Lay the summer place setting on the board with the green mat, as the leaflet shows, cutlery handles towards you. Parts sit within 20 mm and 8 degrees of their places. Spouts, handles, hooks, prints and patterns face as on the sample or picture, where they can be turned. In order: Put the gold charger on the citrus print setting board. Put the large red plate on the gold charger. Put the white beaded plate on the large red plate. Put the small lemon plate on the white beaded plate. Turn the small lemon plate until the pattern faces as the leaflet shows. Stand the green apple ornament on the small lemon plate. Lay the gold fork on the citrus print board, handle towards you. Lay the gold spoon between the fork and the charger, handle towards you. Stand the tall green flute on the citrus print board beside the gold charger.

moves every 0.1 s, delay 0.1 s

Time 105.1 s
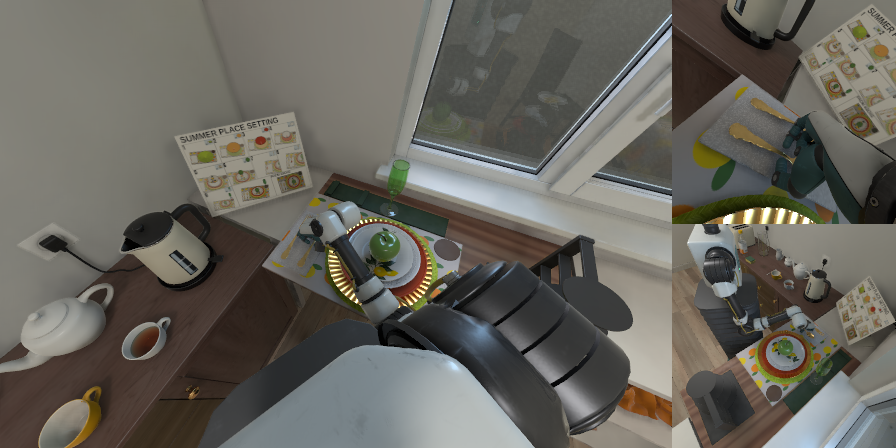C552 R479667355497600499411498545009t517529607i518562607m507544567r490542558l478540553e535633276

R499492499t500501500m499500505r500499505
R499481499r500499505l501499504
R499468499l500500502
R500459499
R500454500
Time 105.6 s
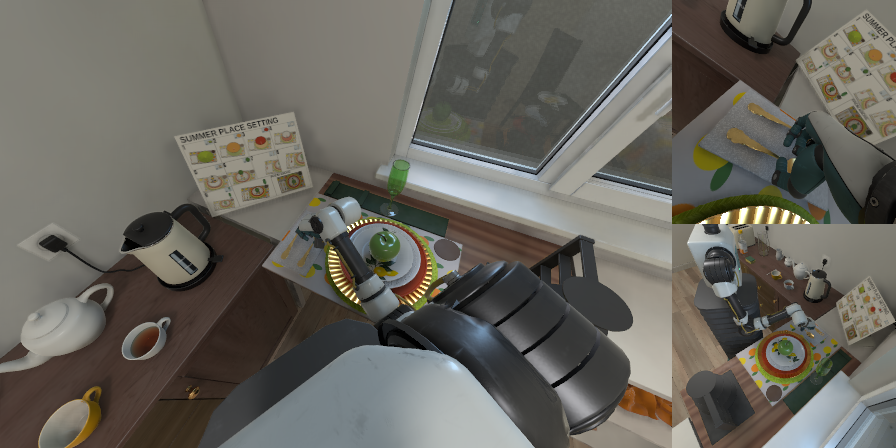C552 R479660355497600499411498545008t517530607i518564608m506544574r490540565l479539559e535633278

R499452500i499500500
R499461499
R499479499
hold
hold
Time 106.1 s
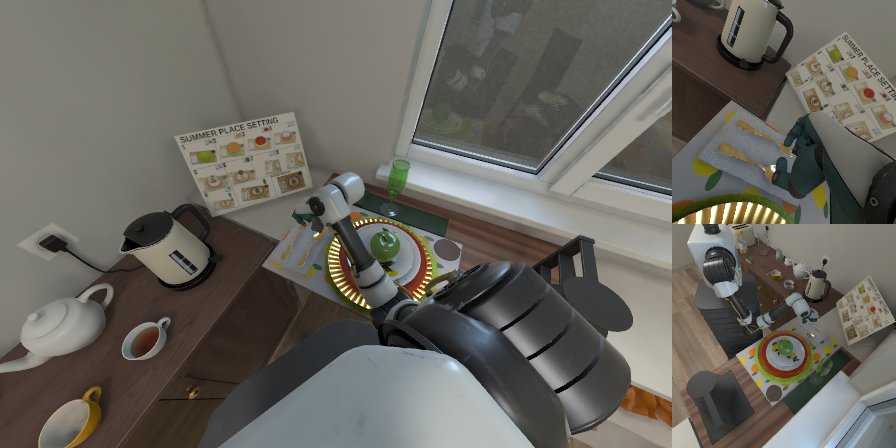C552 R479642355497600499411498545008t517530607i518564608m506544574r490540566l479539559e533631284

hold
R499498499
Rt500499501i500501502m500500501
Rt501493509i499509511m500501512
Rt501478517i501524517m499513534
Rt499466515i504535513m498544547
Rt499469508i505530504m501557537
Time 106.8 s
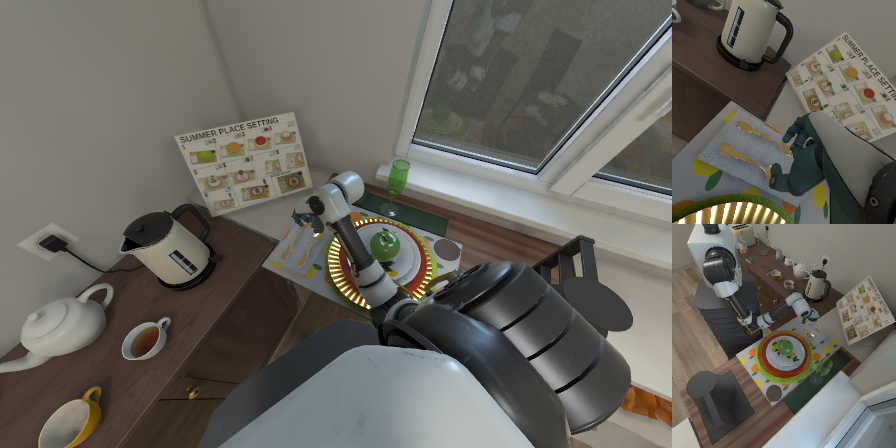C552 R479642355498600499411498545023t518522616i517575620m506545589r490540566l479539559e533631285

Rt498480500i506516499m502546516
Rt498490498i503506499m502525502
hold
hold
R503489523503509494500t499509501i500490501m500493499
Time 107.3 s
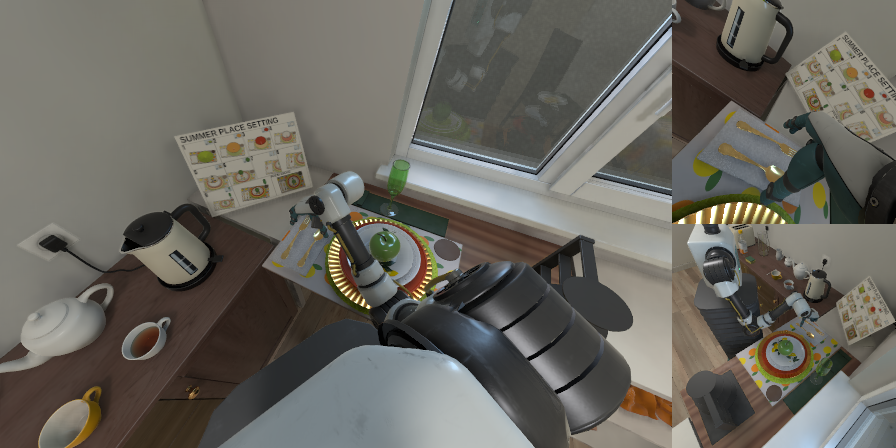C552 R479642355497600499411498545096t515488623i523606624m506606626r490540566l479539559e533631285

R507478546506518488500i500488501m500489499
R508471559507523485500t500508501i500488500m500489500
R509470559507524484500t500505500i500496500
R510469558508524484500t500505500i500498500m500496500
R511467557509524483500t500501500i500498500m500499500
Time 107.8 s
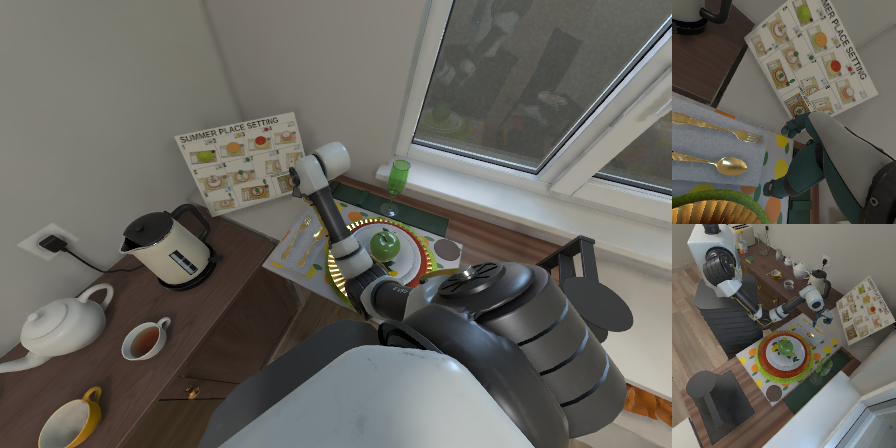C552 R483633376516599505427508568080t515498624i523592625m506594625r490540566l479539559e519625297

R513465556510524483500t500505501i500496500m500497500r500500499l500500499
R513463555511523483500t500501500i500499500m500499500r500500501l501500500
R513462554512522484500t500506500i500499500m500497500r500500499l500500499
R512462552512521484500t500500499i500502500m500501500r500500501l500500501
R511465546512519485500t500499500m500501500
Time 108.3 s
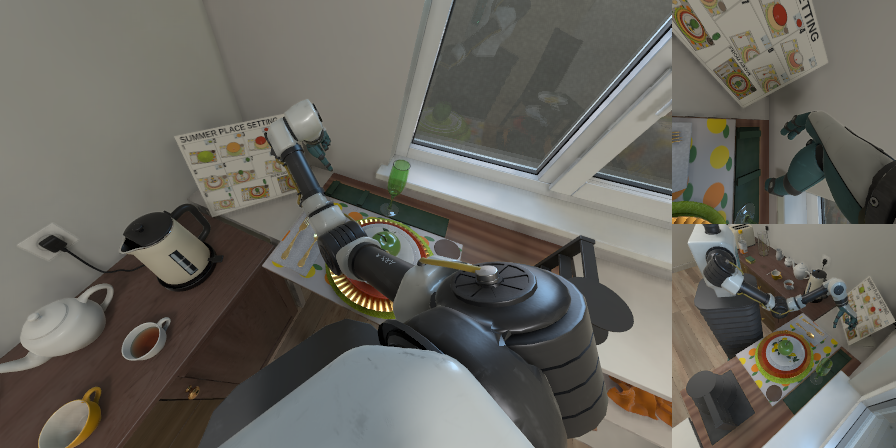C552 R490616404545589508463511592072t515504625i523590625m506591625r490540566l479539559e504606315

R510467540511516486500m500501500
R509471532509513489500
R506480519506507493500
hold
R500498499502500499500
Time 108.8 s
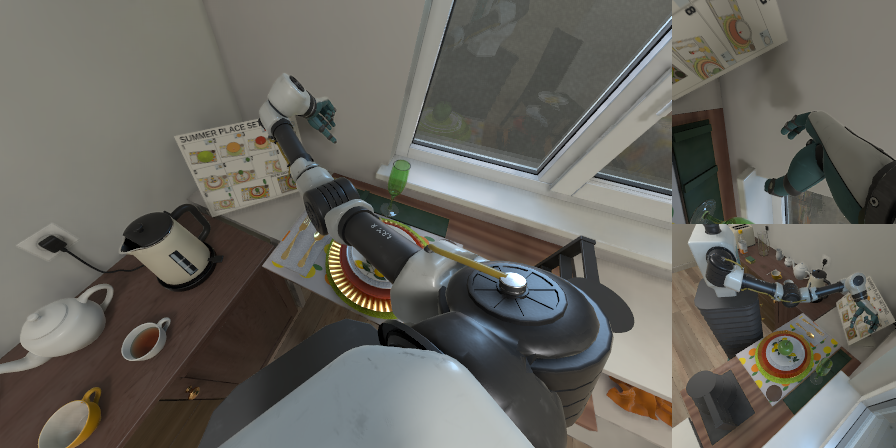C552 R496602423563577506489501599074t515503625i523591625m506591625r490540566l478539560e498585326

R500498498501500500500
hold
B496501494
B486504480
R501497497 B474507462
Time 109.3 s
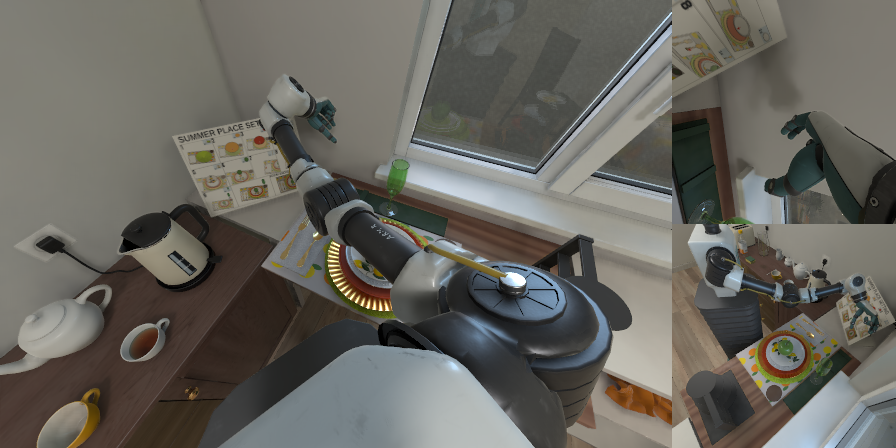C552 R496602423564577507489500599074t515503625i523591625m506591625r490540566l478539560e498586325

B465510448
B462511443
B464510447
B473507461
B486504479
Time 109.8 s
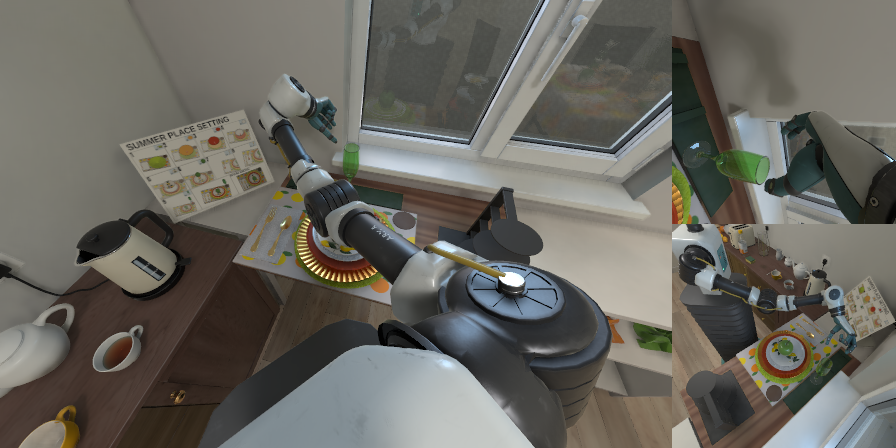C552 R496600423563577508489499599074t515503625i523591625m506591625r490540566l478539560e494586329

hold
hold
hold
hold
hold
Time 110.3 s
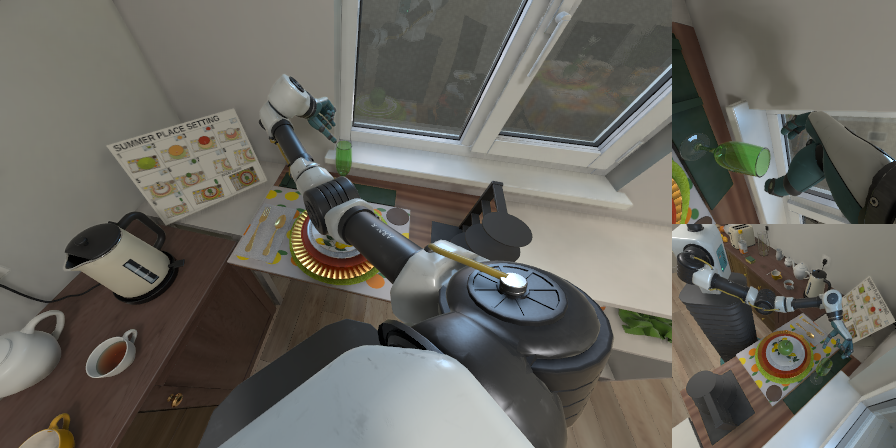C553 R496602423564577507489500599074t515503625i523591625m506591625r490540566l478539560e499585325

hold
hold
hold
hold
hold
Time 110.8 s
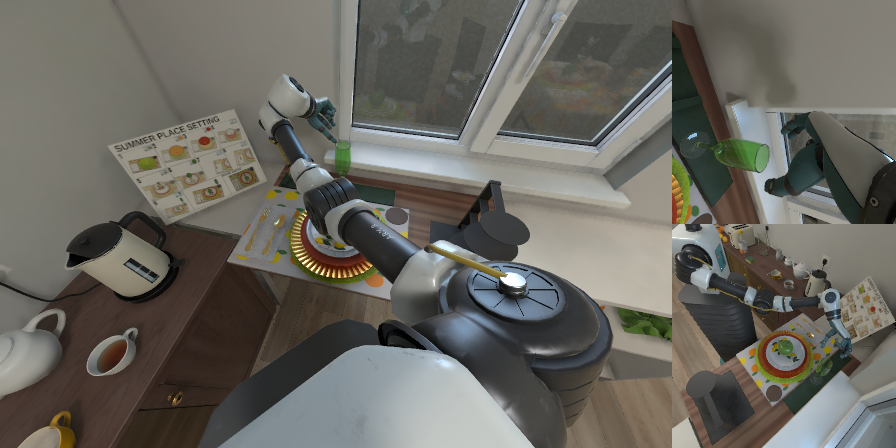C552 R496601423564577507489500599074t515503625i523591625m506591625r490540566l478539560e498585326

R499510499
R500522500
R505529500
R512525501
R517524501
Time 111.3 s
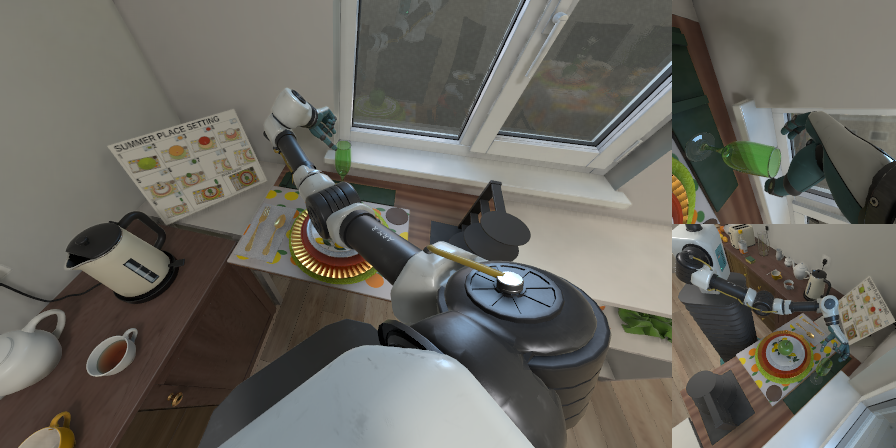C552 R497610424564577507489500599074t515503625i523591625m506591625r490540566l478539560e499588325

R519522501t500503500i500496500m500496500
R517518500i500498500m500498500r500500499l500500499
R512513499i500496500m500496500r500500499
R506506499t500503500i501495500m500495500r499500500
R502501499t500504500r500500501l501500500
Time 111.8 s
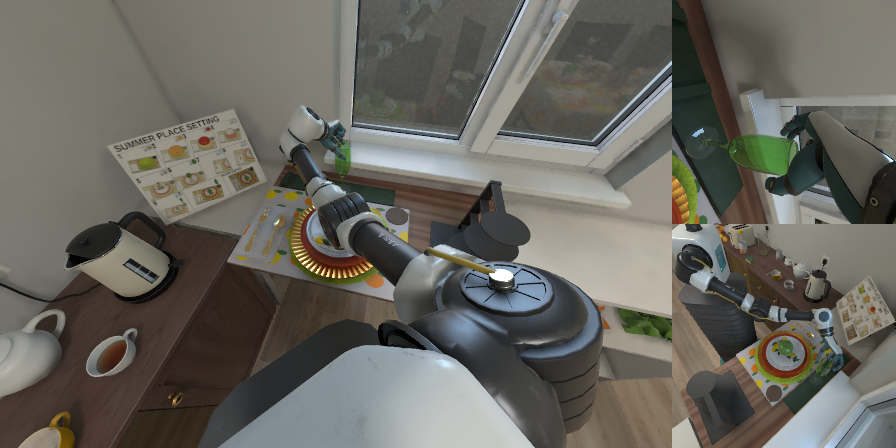C552 R504620425564577507489500599069t515505625i523589625m506589625r490540566l478539559e504594324

Ri500495500m500495500
Rt500504500i500495500m500495500
Rt500503500i500495500m500495500
Rt500504500i500495500m500495500
Rt500504500i500499500m500495500
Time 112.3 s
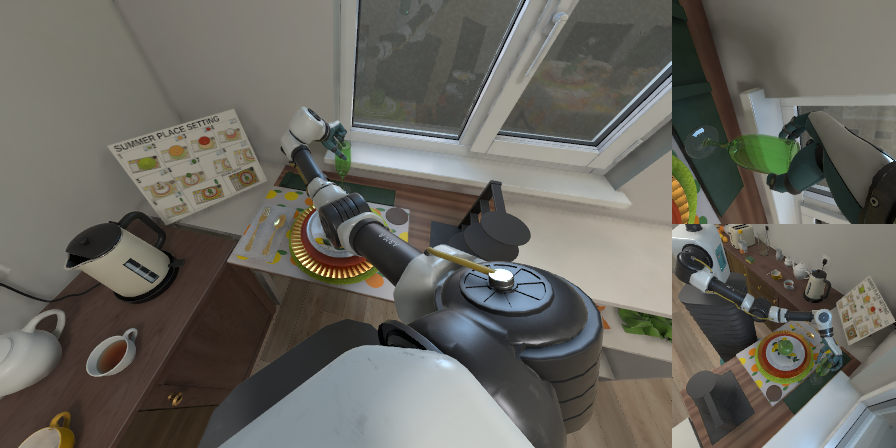C552 R505621425564577507489500599055t515510625i524580625m506580625r490540566l479539559e505594324

Rt500499500m500495500
Rt500503500i500498500m500499500r500500499
Rt500508499i499495500m500497499r500500498l500500499
Rt501514498i499493499m500495498r500500497l500500497
Rr500500497
R500495498t500514499i500492499m500492498r500500497l501500497
R500491497r500500497
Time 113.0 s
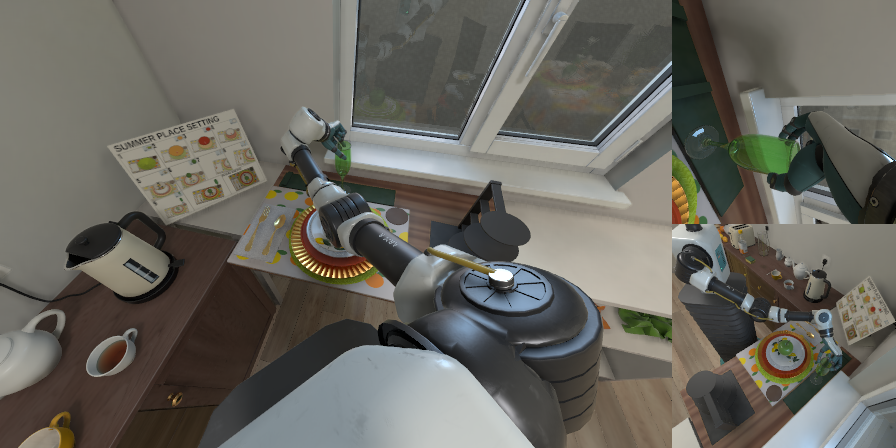C552 R505621425564577507489500599051t515512624i524579625m506578625r490540564l479539557e505594324

R499485496m500493499r500500497l501501498
R499481495r500500497l500500498
R498484495
R499491497r500501497l500500498
hold
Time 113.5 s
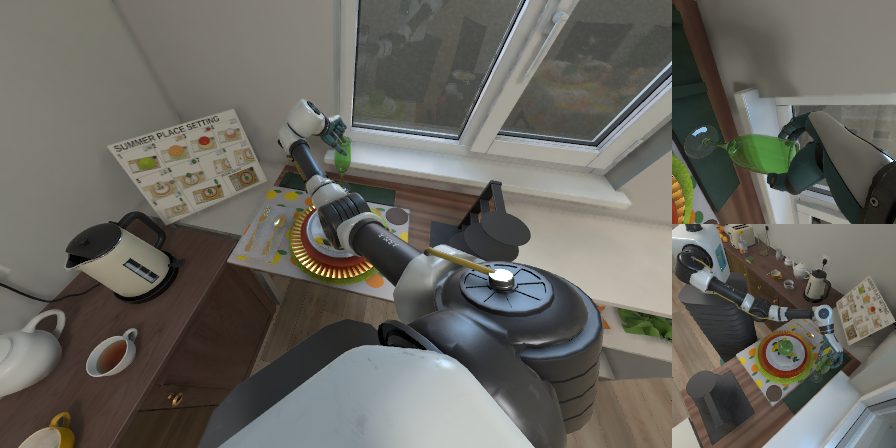C552 R505615424564577507489500599051t515512625i524578625m507577625r491540559l479539554e504594324

hold
Rr499501499l500501499
hold
hold
R500497497r500501499l500501499
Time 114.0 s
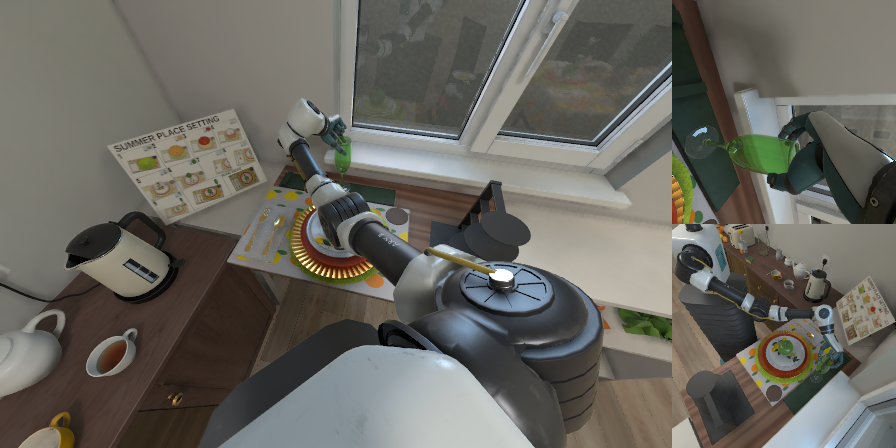C552 R505615424564577507489500599051t515512625i524578625m507577625r490541557l479541552e504594324

hold
hold
hold
R507496495
R515494492
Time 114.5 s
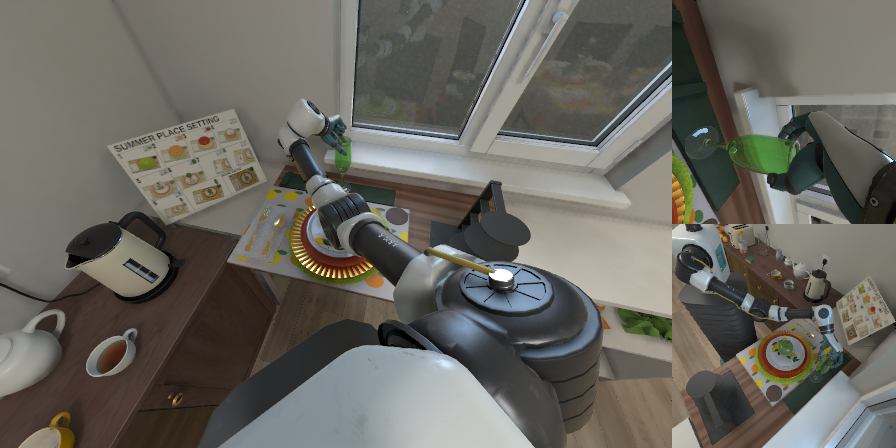C552 R505615424564577507489500599051t515512625i524578625m507577625r490542556l478542551e504594324

R520493489
R522493489
R524494487
R526494485
R528495484
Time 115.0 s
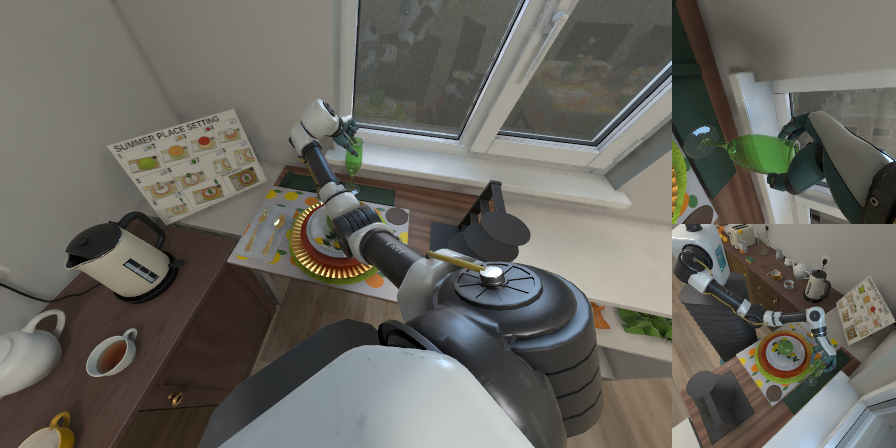C552 R514613420564577507489500599051t515512625i524578625m507577626r490542556l478542551e511601322

R530495483
R531496482
R530496480
R529497479
R528499479
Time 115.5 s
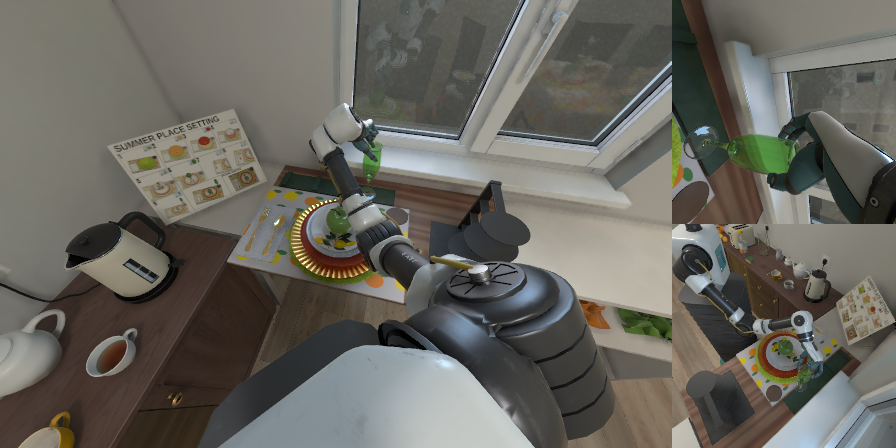C552 R531612411564577508488500599051t515512625i524578625m507577625r490542556l478542551e525610318

R528500479
R526500480
R523499481
R520500482499501501500
R518501483
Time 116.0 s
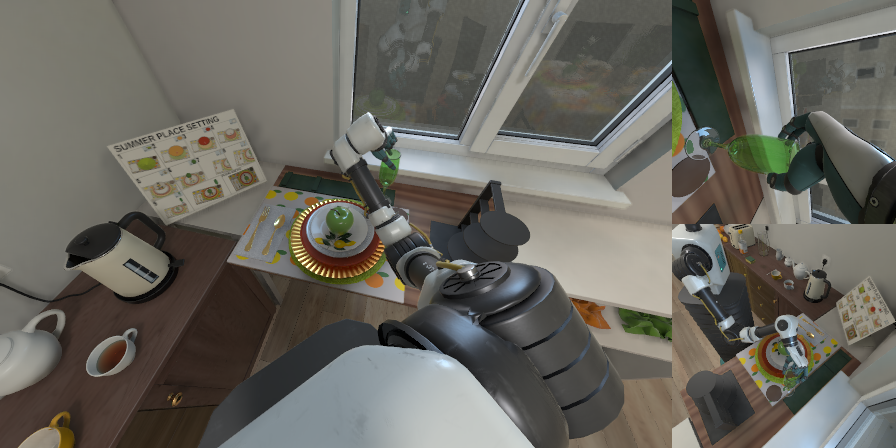C552 R543613403564577508488500599051t515512625i524578625m507577625r490542556l478542551e542615313

R516501484
R515500486
R513500487
R512501487
R510501488
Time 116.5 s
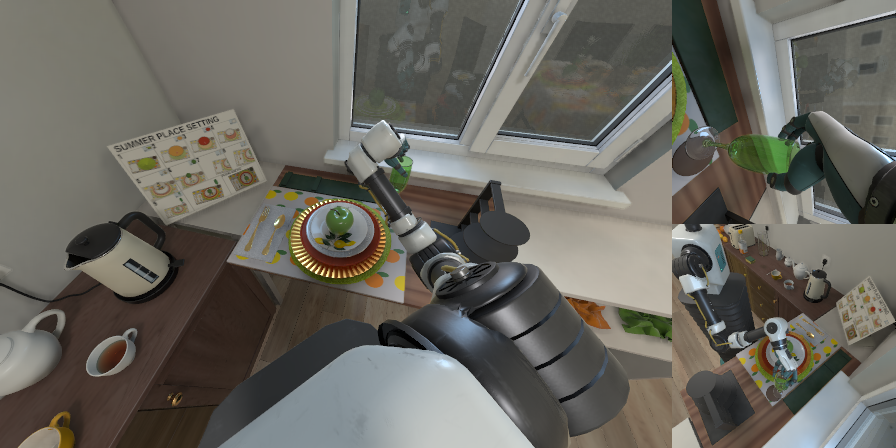C552 R552615395563577507489501599051t515512625i524578625m507577625r490542556l478542551e556616309

R509500490
R508500491
R507501491
R506501492
R503502494
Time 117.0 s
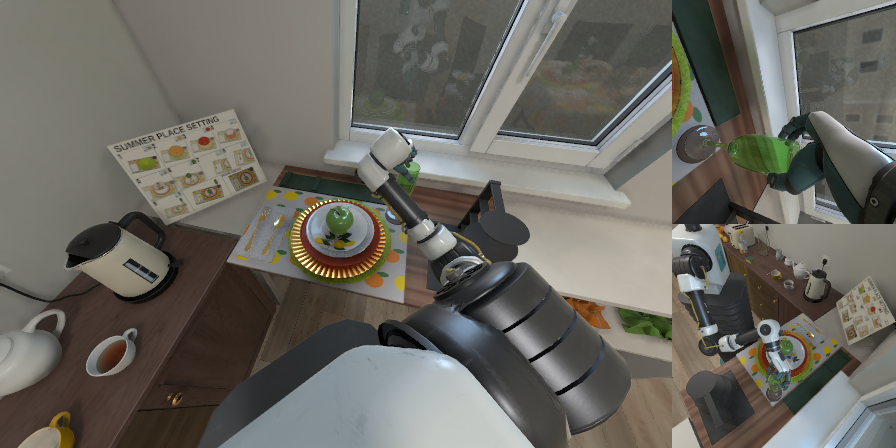C552 R556616391563577506489501599051t515512625i524578625m507577626r490542556l478542551e567614305

R501504497
R499504499
R499505500t500511499i499495500m500495499r500501500
Rt500504500i500498500m500498500
R499500499t500499500i500501500m500501500r500499500
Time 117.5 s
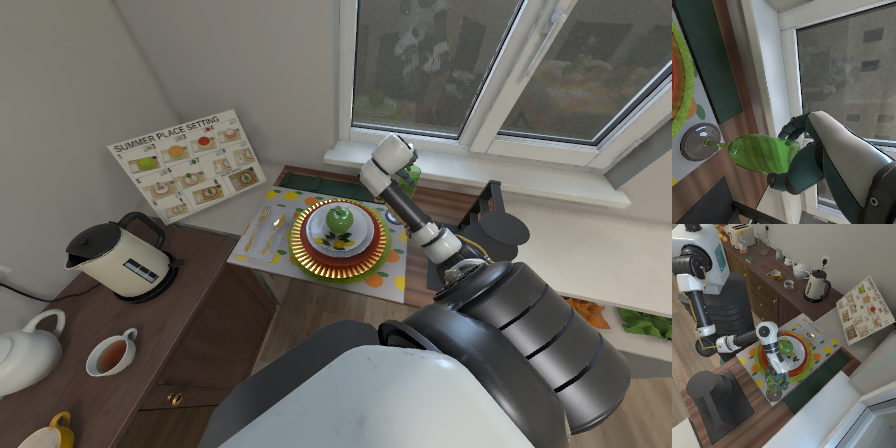C552 R557619390563577506489501599051t515512625i524579626m507577626r490543556l478542551e569614303

Rt500497500i500503500m500503500r500499500
Rt500495500i500505500m500505500
Rt500488500i500513500m500514500r500499504l500500503
Rt500492500l500499503
Ri499507500r500499507l501498506
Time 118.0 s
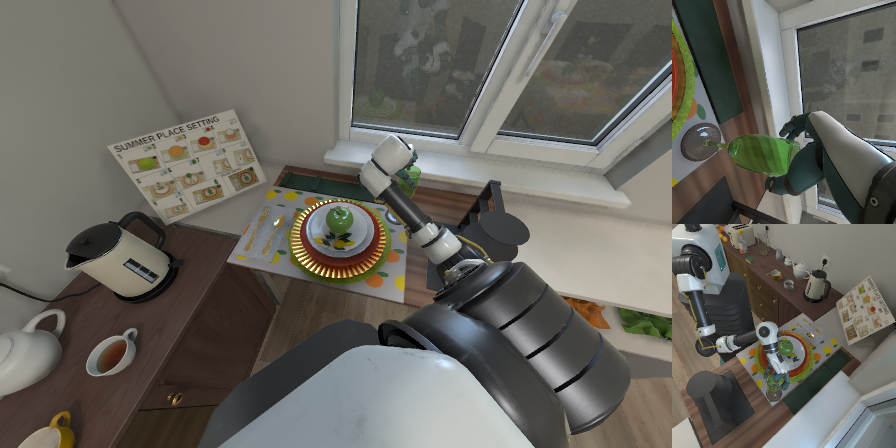C552 R557619390563577506489501599071t515502625i525588626m507588626r490541558l478541552e569614303

R498497499t500495500i499507500m500507500l500499503
R491489498t500494500i499507500m500507500r500500504
R484480497l500500502
R477471497r500500502
R473465497
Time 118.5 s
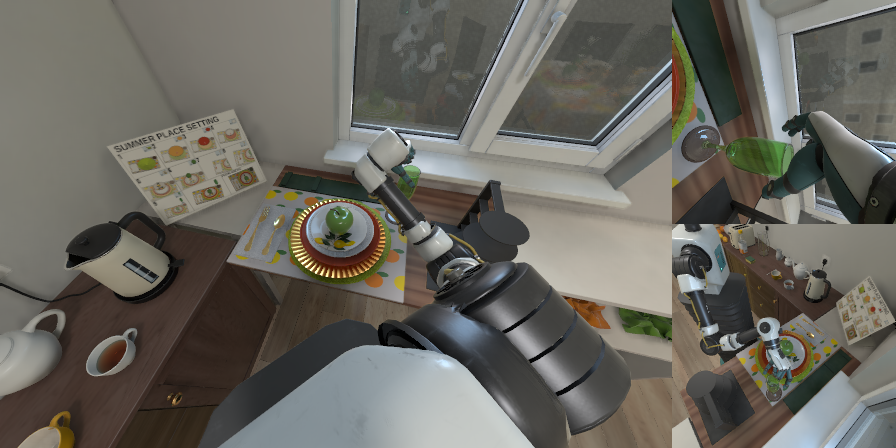C552 R553615389563577506489500599089t515495625i523599626m507599626r490541565l478540557e565615305

R472459497l500500501
R473454497l500500501
R475452496
R478454496
R486469497l501499501
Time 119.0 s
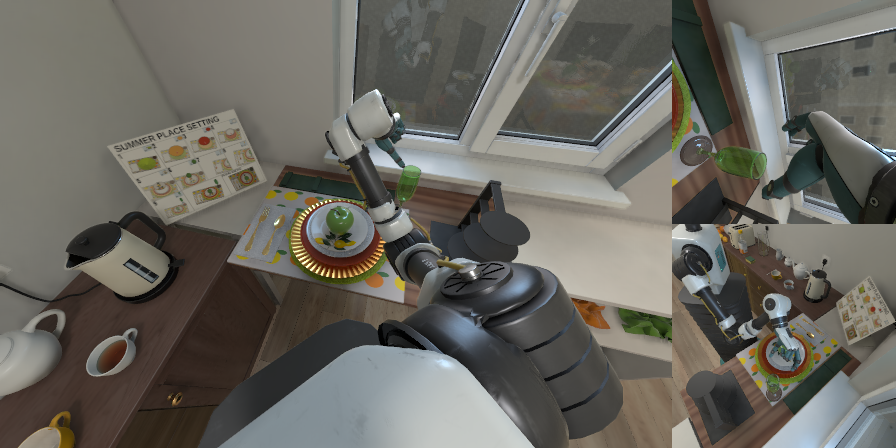C552 R542596388563577507489500599090t515495625i523599626m507599626r490540566l478540559e541614315

R494487498
hold
hold
hold
hold
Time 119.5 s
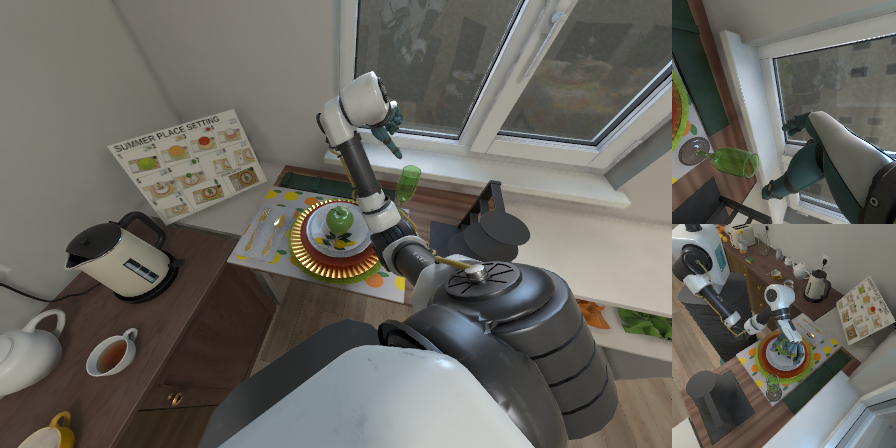C552 R538589388563577506489501599090t515495625i523599626m507599626r490540566l479539560e533611319

hold
R498498499
hold
hold
hold
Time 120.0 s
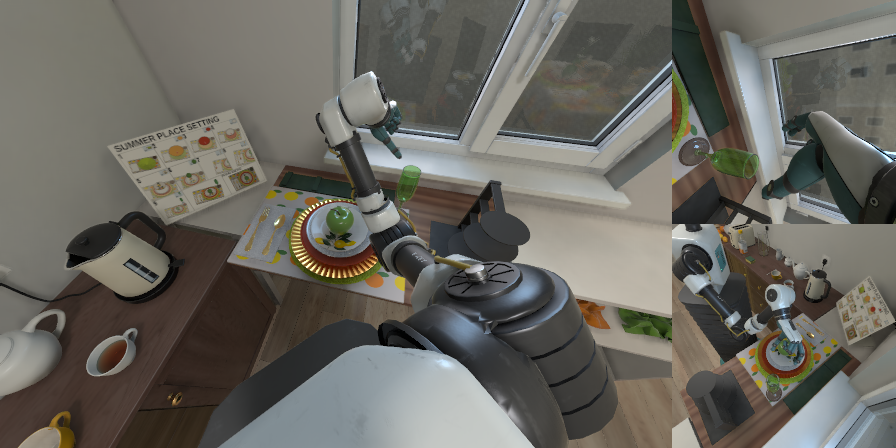C552 R538589388563577506489501599090t515495625i523599626m507599626r490540566l479539560e533611319

hold
hold
hold
hold
hold
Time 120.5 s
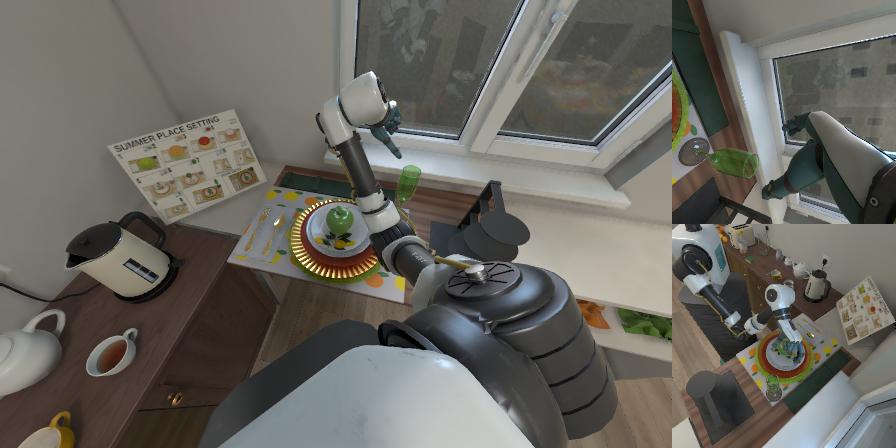C552 R538589388563577506489501599090t515495625i523599626m507599626r490540566l479539560e533611319

hold
hold
hold
hold
hold
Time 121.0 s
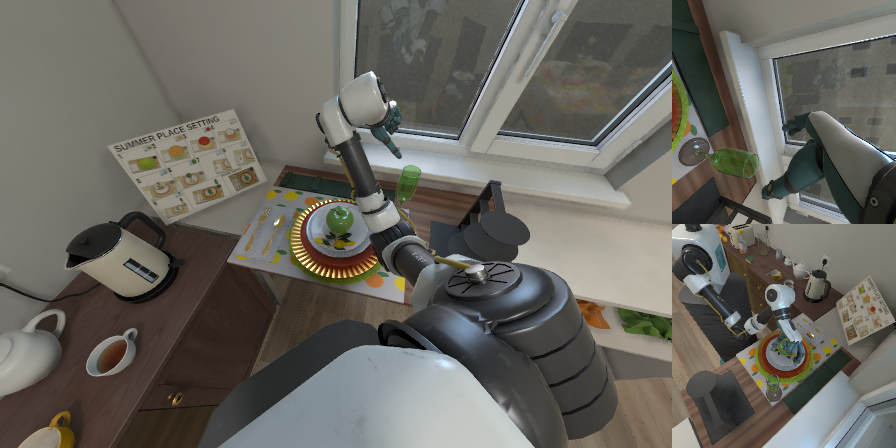C552 R538589388563577506489501599090t515495625i523599626m507599626r490540566l479539560e533611319

done
